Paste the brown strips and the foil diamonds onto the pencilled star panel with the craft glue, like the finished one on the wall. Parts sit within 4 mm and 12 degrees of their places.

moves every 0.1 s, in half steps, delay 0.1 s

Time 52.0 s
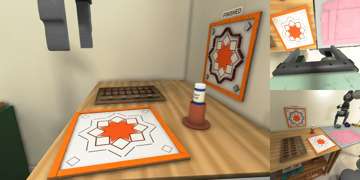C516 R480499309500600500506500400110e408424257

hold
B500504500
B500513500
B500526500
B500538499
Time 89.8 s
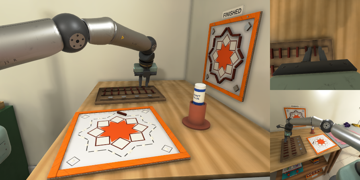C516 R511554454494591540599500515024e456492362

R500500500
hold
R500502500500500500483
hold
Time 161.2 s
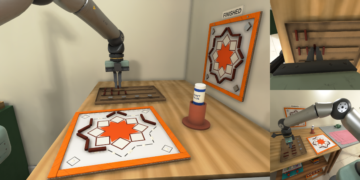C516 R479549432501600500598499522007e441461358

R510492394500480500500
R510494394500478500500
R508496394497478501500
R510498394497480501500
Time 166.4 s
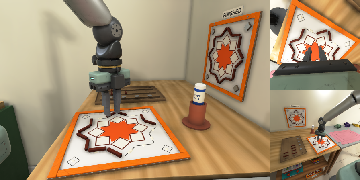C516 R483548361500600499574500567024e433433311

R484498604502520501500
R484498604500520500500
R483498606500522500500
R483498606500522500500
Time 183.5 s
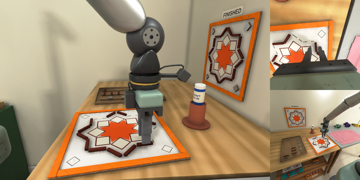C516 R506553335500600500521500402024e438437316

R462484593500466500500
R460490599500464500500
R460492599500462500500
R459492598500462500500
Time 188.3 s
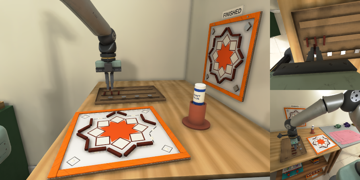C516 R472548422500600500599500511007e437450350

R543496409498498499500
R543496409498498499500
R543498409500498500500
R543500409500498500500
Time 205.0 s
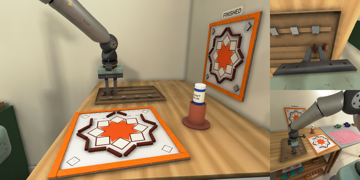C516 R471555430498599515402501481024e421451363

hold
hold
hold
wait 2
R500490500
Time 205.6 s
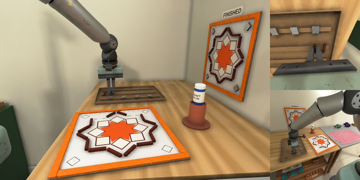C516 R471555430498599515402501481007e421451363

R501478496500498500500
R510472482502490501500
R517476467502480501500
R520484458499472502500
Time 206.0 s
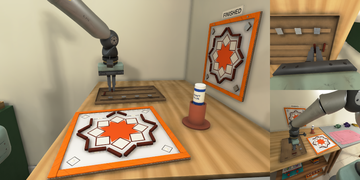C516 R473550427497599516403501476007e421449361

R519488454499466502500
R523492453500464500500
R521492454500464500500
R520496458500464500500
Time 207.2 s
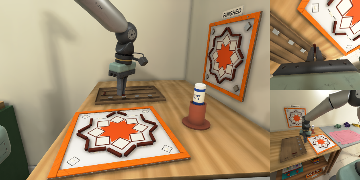C516 R486547398487599508450500413007e433444344

R520504456499464502500
R521504459500466500500
R520504458498466499500
R520506458498464499500
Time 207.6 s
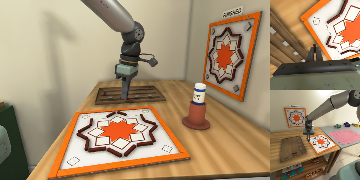C516 R491548389485599504475500403007e437444340

R520506458500464500500
R520508456500466500500
R522510457500466500500
R518512464500470500500
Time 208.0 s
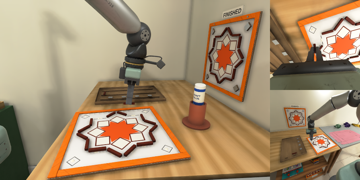C516 R495549379484599499503500400007e440445336

R513514471500478500500
R510514480500486500500
R508512488500492500500
R504506495
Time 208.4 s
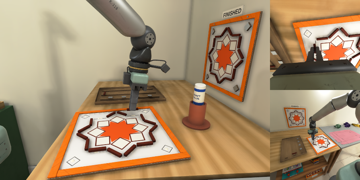C516 R498552373484599497518500402007e443446333

R501502498
hold
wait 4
R502510501
R502522501
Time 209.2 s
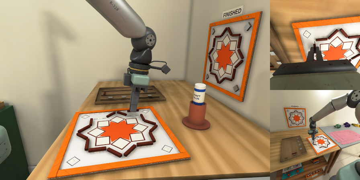C516 R498553373485599497519500402007e443446333

R502520501500498500500
R500512500
R500506500
hold
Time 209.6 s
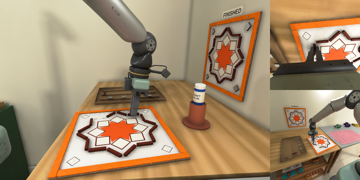C516 R499556373485599497519500402007e445448334

hold
R500502500500500500511
hold
hold
hold
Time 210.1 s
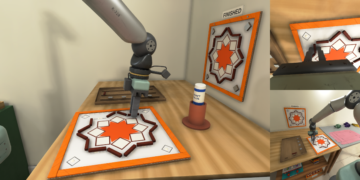C516 R499557373485599497519500402018e445448334

R500492500
R500478500
R495470509501496498506
R483472526501486498500
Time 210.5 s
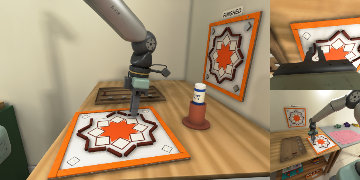C516 R499555373485599497519500402018e444447333

R473478540499476497500
R468484547499468496500
R468488549501464496500
R470490547503464497500
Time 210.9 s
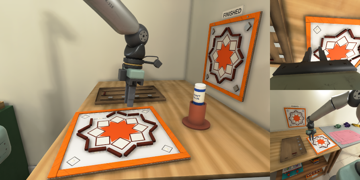C516 R493550381488599495536499407024e440444336

R470492547503464497500
R471494545501464496500
R471496545501464498500
R473496546503464499500
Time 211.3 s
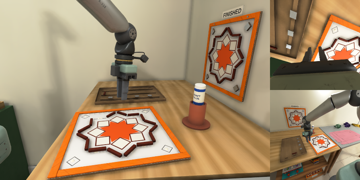C516 R487548391492599493560500420024e437444339

R471498545503464497500
R472498543503464497500
R471498545503464499500
R474500544503464499500
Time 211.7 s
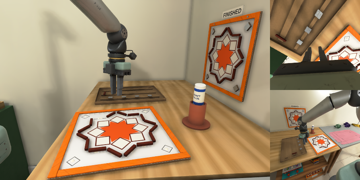C516 R480547401496600494580500440024e435444342

R471502545504464499500
R471502545505464497500
R471502545505464497500
R471504545503464499500
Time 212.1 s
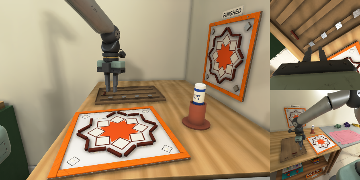C516 R474547411499600495593500464024e434445345

R470506547503466499500
R470508547504466499500
R472510542504466501500
R477512535504472501500
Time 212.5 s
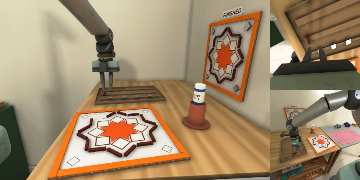C516 R468548421500600498600499491024e434448350

R483512526502482501500
R490512518502490501500
R495510509
R497506503501498498500
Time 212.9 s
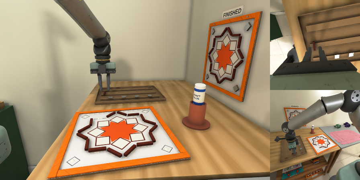C516 R464551428500600500600500507024e435451353

hold
R500500500500500500500
hold
hold
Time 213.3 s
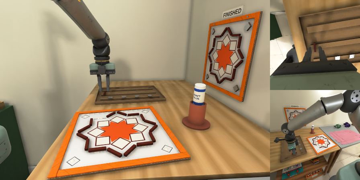C516 R463552428501600500600499508024e435451353

hold
hold
R497512501
R497522501
R497518501
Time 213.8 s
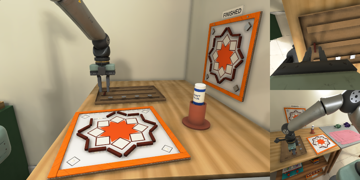C516 R463554428500600500600500507024e435451353

R500508500500502500500
hold
hold
R500500500500500500482
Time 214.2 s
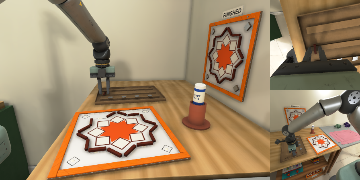C516 R463555428500600500600500507024e435453354

hold
hold
hold
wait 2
R500488500
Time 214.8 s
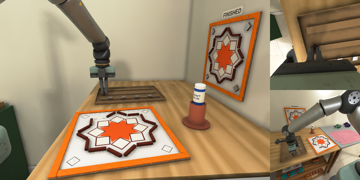C516 R463555428500600500600500507007e435453354

R501476498500502500500
R502472480500510500500
R504476459500520500500
R507482450500528500500
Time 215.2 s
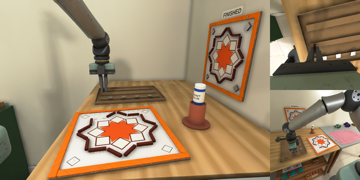C516 R463551425500600500600500501007e434450352

R509488446500534500500
R507492445500536500500
R504492447500536500500
R507494450500536500500
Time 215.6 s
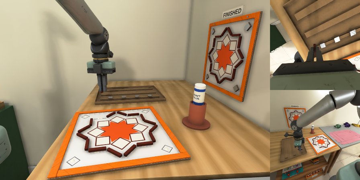C516 R465548413501600500597499475007e431443345

R507496450499536502500
R506498449499534502500
R505500451500534500500
R507500450500536500500
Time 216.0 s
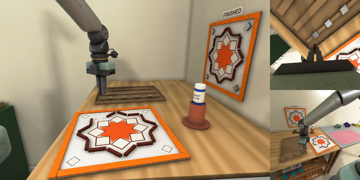C516 R466547402500600500587500450007e428438339

R507500452500536500500
R507500452498536499500
R505502451500536500500
R507502450500536500500
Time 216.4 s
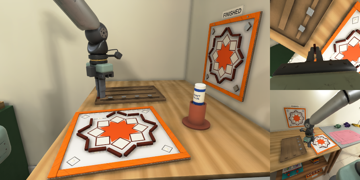C516 R468547391500600500569500428007e424434334

R506504449500536500500
R505506451500536500500
R505506451500536500500
R507508452500534500500
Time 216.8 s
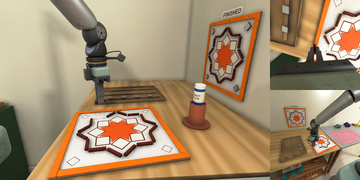C516 R469548380501600500547500412007e422432330

R507510450499534502500
R508512456499530502500
R505514466500522500500
R501514477498514499500
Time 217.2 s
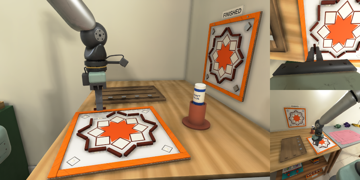C516 R471551370500600500524500403007e421430327

R502512486498508499500
hold
R501502498
hold
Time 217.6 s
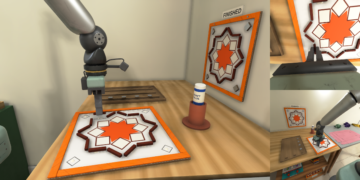C516 R471553367500600500519500402007e421430327

hold
R500500500
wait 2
R498512499
R498522499502500501500
R500520500
R500512500
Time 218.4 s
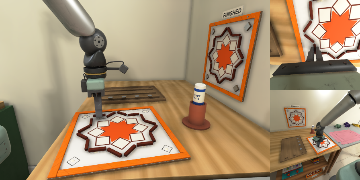C516 R471555367500600500519500402007e422431328

R500506500
R500502500
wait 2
R500502500501500498511
hold
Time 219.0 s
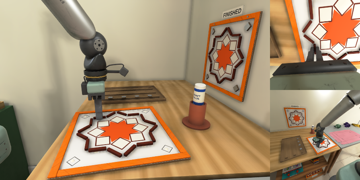C516 R471557367500600500519500402007e423432328

hold
hold
R500492500
R500480500
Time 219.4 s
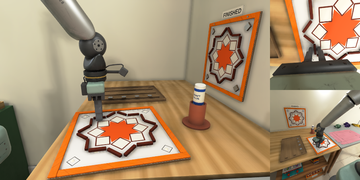C516 R471557367501600501519501402018e423432328

R509470511500502500513
R526470529
R545474550498502499500
R557480564
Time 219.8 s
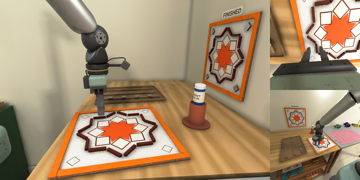C516 R473552370501600501518500402031e422431328

R562486570500504500500
R564488570
R565492573500504500500
R564496575500506500500
